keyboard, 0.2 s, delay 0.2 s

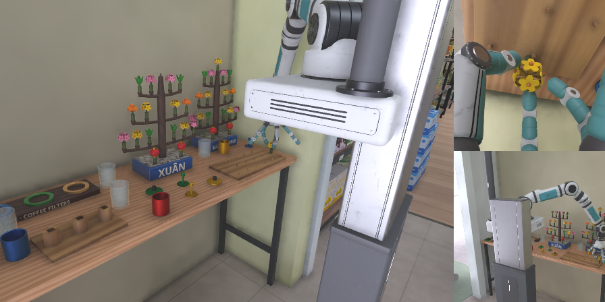R 233 435 1325, 0 100 0, -14 0 99, 41, tips 0 -28 146, 112 -37 130, 17 24 146, -16 23 147, -113 -37 129. Base. Camera 500, 2 34 94, 100 -5 0

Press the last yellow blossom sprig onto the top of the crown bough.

> f1 x13 thumb 0 1 0 middle -4 -5 0 ring 2 -2 0
